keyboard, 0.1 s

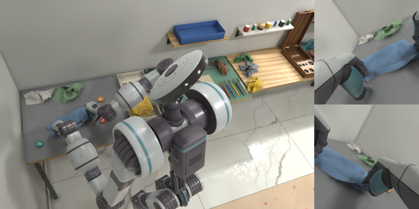R -285 1494 1049, -18 96 19, -65 -26 71, 0, tips 21 53 152, 30 65 156, 6 55 151. L -427 1498 882, 0 100 -1, 79 -1 -61, 42, tips 21 -27 154, 30 -89 155, 6 -89 155. Base. Camera 1531, 8 78 61, 99 -10 0

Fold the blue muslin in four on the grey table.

L> f4 s1
